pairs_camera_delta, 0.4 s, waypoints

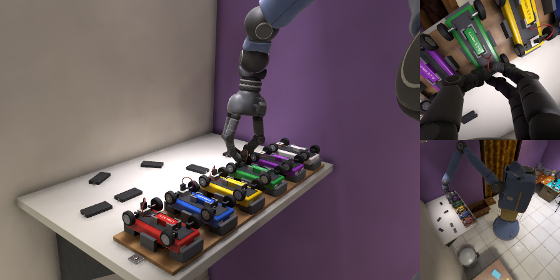R 87 38 1013, -12 97 19, -94 -5 -34, 0, tips 0 -9 174, 15 14 178, -15 0 173. Base. Camera 1231, 3 -95 -31

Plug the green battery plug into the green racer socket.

position x=+0 y=+9 z=+3 rotation rx=+0.1 ry=+0.9 rz=+0.3 thumb thumb_x=+0 thumb_y=+26 thumb_z=-16 index index_x=+0 index_y=-31 index_z=-15 middle middle_x=+0 middle_y=-14 middle_z=-8 | base forward=+0 left=+0 turn_left=+0.0
